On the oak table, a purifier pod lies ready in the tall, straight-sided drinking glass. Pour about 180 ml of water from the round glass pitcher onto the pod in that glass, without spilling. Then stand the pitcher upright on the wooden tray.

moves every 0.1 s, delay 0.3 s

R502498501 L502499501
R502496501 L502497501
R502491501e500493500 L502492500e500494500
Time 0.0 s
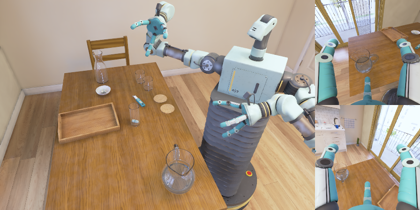C540 R490596477468521408414534538142t500418647i571541647m429541647e494644564 L565654410406535498483461591142t500582647i571459647m429459647e670667374

R502484500e500485500 L501483500e500486500
R502475500e500477500 L501475500e500477500
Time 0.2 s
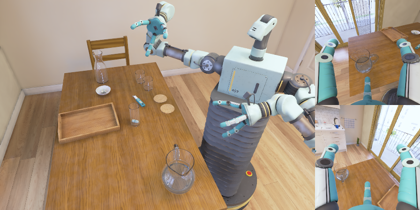C540 R490596477468521408414534538142t500418647i571541647m429541647e494644564 L565654410406535498483461591142t500582647i571459647m429459647e670667374

R502468500e500469500 L501468501e499471500
R502466501e500467500 L502466501e499469499
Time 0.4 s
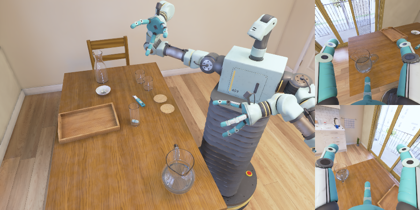C540 R490595477468521408414534537142t500418647i571541647m429541647e494643564 L565653410406535498483461591142t500582647i571459647m429459647e670666374

R502466501e500468500 L502466501e499469500
R502470501e500471500 L502470500e500472500
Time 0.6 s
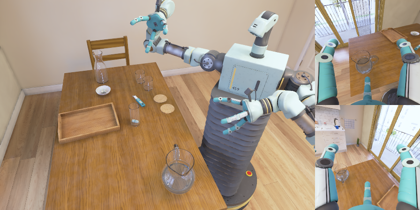C540 R490591477468521408414534538142t500418647i571541647m429541647e494639564 L565648410406535498483461591142t500582647i571459647m429459647e669662374

R502472501e500473500 L501472500e500474500
R502473500e500475500 L501474500e500476500
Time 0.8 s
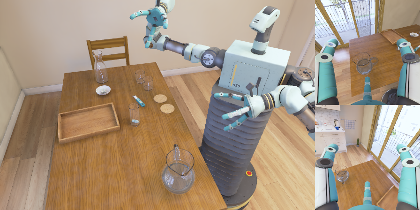C540 R490585477468521408414534538142t500418647i571541647m429541647e494633564 L565642410406535498483462591142t500582647i571459647m429459647e669657374

R502474500e500475500 L502474501e500476500
R502475500e500476500 L502475501e500477500
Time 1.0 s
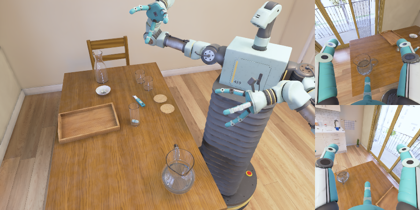C540 R491580477468521408414534538142t500418647i571541647m429541647e494628564 L565637410406535498483462591142t500582647i571459647m429459647e669651374

R502476501e500478500 L502477501e500479500
R502477501e500479500 L502478501e500480501
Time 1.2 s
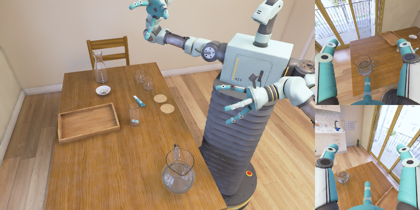C540 R490575477468521408414534538142t500418647i571541647m429541647e494624564 L565633410406535498483461591142t500582647i571459647m429459647e669647374

R502477501e499479499 L502478500e501480501
R502480501e499482499 L502480501e502481502
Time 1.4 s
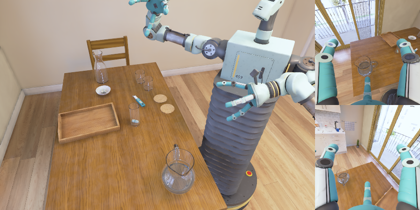C540 R490571477468521408414534538142t500418647i571541647m429541647e494619564 L565629410406535498483461591142t500582647i571459647m429459647e669643374

R502486501e499488499 L502486500
hold
